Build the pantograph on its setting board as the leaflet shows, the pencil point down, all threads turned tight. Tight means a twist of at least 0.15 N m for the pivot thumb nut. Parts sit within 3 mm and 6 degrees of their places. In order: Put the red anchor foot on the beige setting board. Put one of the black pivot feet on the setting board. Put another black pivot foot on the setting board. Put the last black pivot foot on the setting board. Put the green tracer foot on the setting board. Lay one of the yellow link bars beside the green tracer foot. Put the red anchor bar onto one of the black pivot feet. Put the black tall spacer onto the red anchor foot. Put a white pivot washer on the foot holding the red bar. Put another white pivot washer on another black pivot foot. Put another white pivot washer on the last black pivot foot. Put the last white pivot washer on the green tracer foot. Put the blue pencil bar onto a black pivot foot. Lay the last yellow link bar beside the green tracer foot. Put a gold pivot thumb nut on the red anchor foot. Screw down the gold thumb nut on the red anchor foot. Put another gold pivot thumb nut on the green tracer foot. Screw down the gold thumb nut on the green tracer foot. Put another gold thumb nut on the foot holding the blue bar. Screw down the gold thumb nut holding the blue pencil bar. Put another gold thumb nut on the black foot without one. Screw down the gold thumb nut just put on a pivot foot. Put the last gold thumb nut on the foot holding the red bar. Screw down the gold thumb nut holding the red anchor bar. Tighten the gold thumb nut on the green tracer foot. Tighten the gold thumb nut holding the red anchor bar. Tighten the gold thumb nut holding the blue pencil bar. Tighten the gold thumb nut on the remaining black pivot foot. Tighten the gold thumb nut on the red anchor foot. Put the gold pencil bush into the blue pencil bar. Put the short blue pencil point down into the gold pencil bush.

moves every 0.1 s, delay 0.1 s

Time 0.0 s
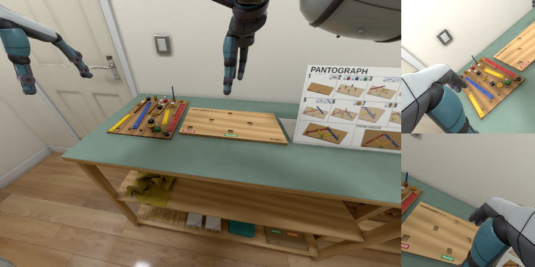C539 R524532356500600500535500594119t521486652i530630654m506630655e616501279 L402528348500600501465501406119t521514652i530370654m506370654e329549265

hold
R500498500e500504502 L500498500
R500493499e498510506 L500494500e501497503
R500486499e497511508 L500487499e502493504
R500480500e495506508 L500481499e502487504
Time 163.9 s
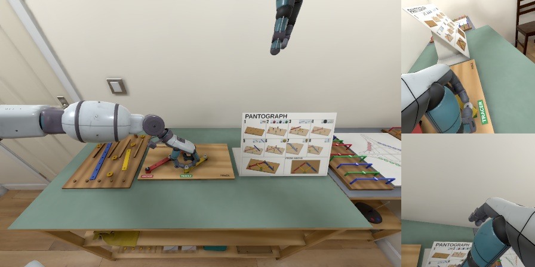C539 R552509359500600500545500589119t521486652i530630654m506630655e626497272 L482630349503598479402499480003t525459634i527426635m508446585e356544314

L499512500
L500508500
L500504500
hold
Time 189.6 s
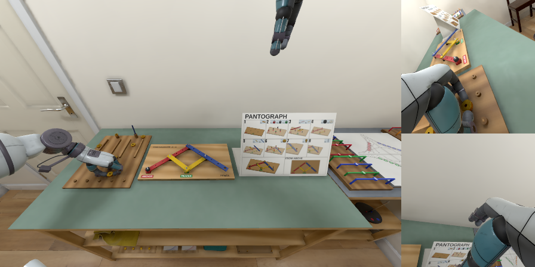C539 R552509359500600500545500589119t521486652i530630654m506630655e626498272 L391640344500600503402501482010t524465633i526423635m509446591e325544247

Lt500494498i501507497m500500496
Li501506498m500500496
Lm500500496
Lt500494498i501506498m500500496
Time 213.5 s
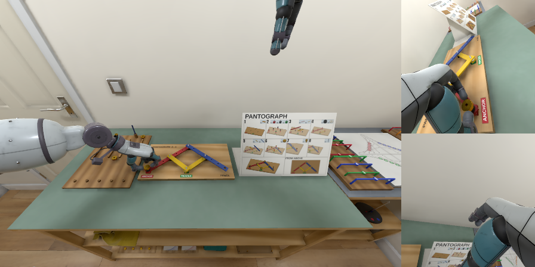C539 R552509359500600500545500589119t521486652i530630654m506630655e626498272 L435631348501600501406501465015t524467633i526417635m509446593e330542270

hold
L500501500500502500500i501505500
L500500500500502500500t500501499i500501499m500500499
L500501500500504500500t501499498i501503498m500500497
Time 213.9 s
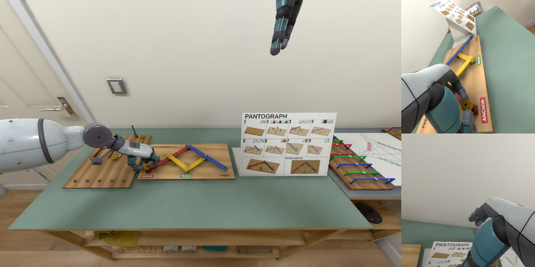C539 R552509359500600500545500589119t521486652i530630654m506630655e626498272 L435631348501600501406501466010t524463634i526421636m509446593e330542270

L501501500500513500500t501495497i501505497m500501496
L501502501500525501500m500500496
L502503501500537501500t500494498i501506498m500500496
L502504501500545501500t500495499m500500496
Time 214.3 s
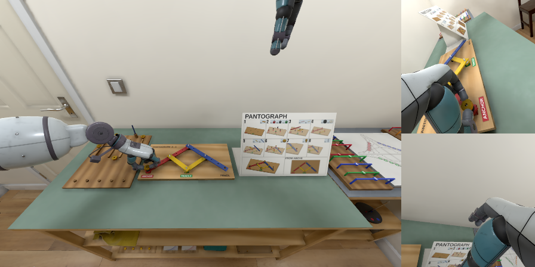C539 R552509359500600500545500589119t521486652i530630654m506630655e626498272 L436631348500600501401500489009t525463632i526422634m509446589e333543277

L503504500500550501500m500500496
L503503499500554502500i501506499m500500496
L502503498500555502500m500500496e530501553
L502503498499556503500
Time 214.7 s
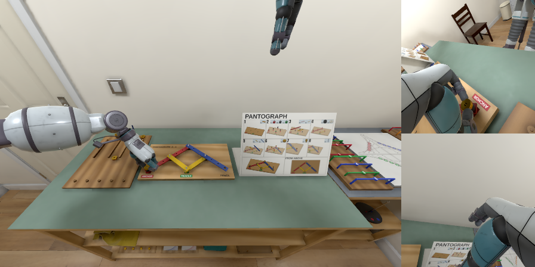C539 R552509359500600500545500589119t521486652i530630654m506630655e626498272 L437632348500600503417499555008t525462632i527423634m509446584e342544295

L501502499500556503500m500500497
L501503498500556503500
L500502498500556503500m500499498e532499539
L500502498500556503500
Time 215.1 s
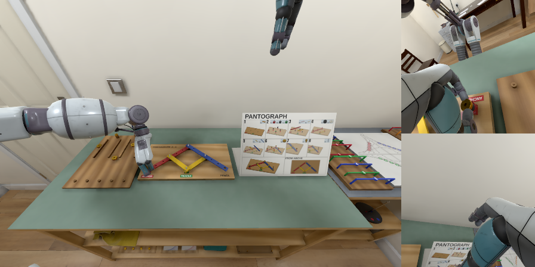C539 R552509359500600500545500589119t521486652i530630654m506630655e626498272 L437632347501600503478497597008t525463632i527423635m509446580e354544311

L500502498500556503500
L499502498500554503500e523499523
L499502498500546503500
L499502499500535502500
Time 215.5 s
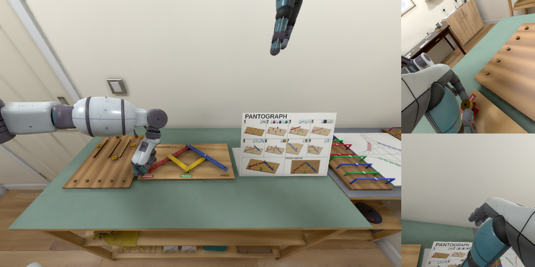C539 R552509359500600500545500589119t521486652i530630654m506630655e626498272 L437632346501600502550497586009t525463632i527423635m509445579e362544320

L499502499501520502500
L499502500501508501500
L500502500501502501500
hold
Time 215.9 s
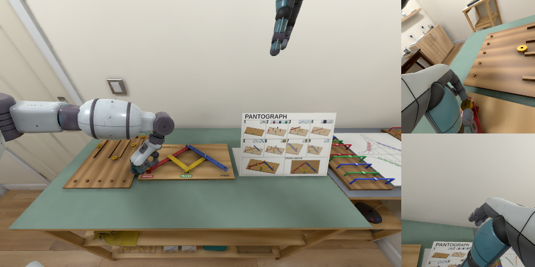C539 R552509359500600500545500589119t521486652i530630654m506630655e626498272 L437632346501600502570498571009t525463632i527423635m509445579e363544322

hold
Lt500497499i500503499
L500502500501498500500t499500500i500501500
Lt500501500i500499500
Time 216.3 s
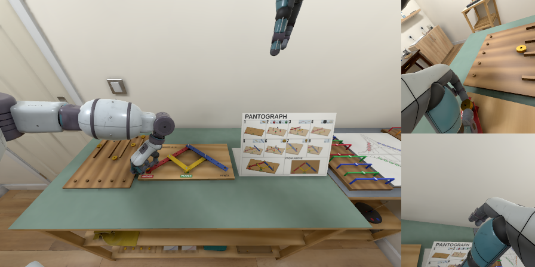C539 R552509359500600500545500589119t521486652i530630654m506630655e626498272 L437632346500600503570498571009t525463633i526423635m509445579e364544322

L500502501500495500500t500501500
L500500501500486500500t500501500i500499500e499498499
L501498501500474500500t500502500i500499500
L501496502500460500500t500504501i499497500
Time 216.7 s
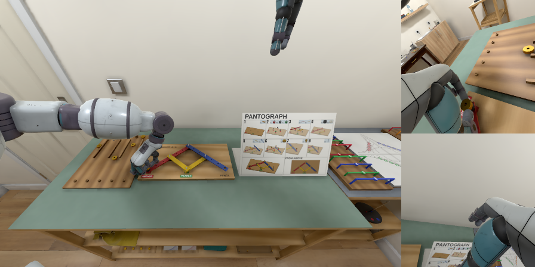C539 R552509359500600500545500589119t521486652i530630654m506630655e626498272 L437632346500600503556498583012t525465633i526421635m509445579e363543321

L500496502499450499500t500504500i499497500e483501483
L499497503500445498500t500502500i500497500e477500476
L499498503500444498500t500499500i500498500m500501505
L499499502499443498500m500500507
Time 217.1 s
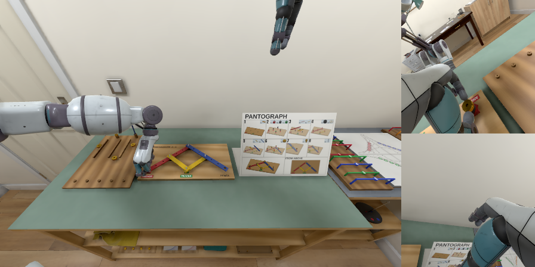C539 R552509359500600500545500589119t521486652i530630654m506630655e626498272 L437631347499600502488498599016t525468633i526417635m509445580e355544313

L499498502499443498500m500500507
L498499502500443498500m500500508
L498499502501444498500m500500506
L497500501500444498500m500500505
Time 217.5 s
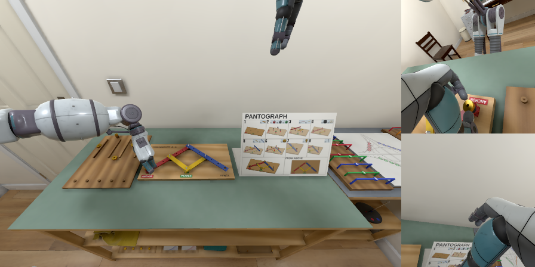C539 R552509359500600500545500589119t521486652i530630654m506630655e626498272 L437630348499600501422499562015t525467633i526417635m509446590e342544296

L497500501500445498500
L497502500501447498500
L497502499501451498500e481496453
L498502499501458499500
